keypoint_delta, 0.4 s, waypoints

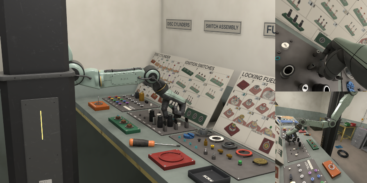R 166 502 1620, 0 100 0, 94 0 34, 0, tips 22 43 128, 25 68 131, 8 52 83, -14 50 72. Base. Camera 1347, 0 22 98, 100 1 0

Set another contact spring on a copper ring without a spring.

R449455479499500500499500500t500502499i500499499m500500500r500500500 B500500500
